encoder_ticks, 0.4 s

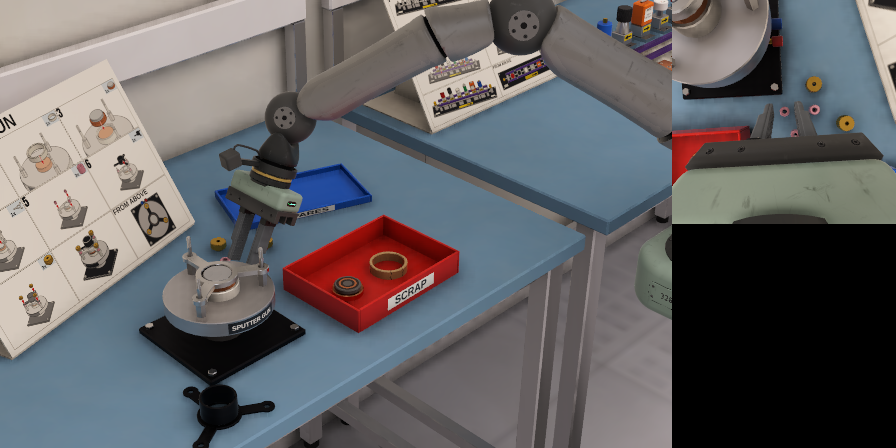R joints 55 53 13 68 16 42 -61, 582 -484 900, 47 1 -88, 3 -100 0, 30. Torso joints 494. Base. Camera 1445 669 1810, -58 -63 -51, -73 68 -2
2675,2653,2196,2819,2232,2531,1353,30,494,0,0,2048

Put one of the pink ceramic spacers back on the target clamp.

2677,2664,2199,2819,2232,2523,1343,30,494,0,0,2048
